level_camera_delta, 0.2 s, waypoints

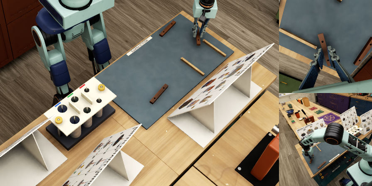R 400 1490 1431, 0 100 0, -100 0 -1, 15. Base. Camera 1539, 7 81 58, 100 -9 0

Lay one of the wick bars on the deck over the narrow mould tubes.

R500478500500500500494 B500500500
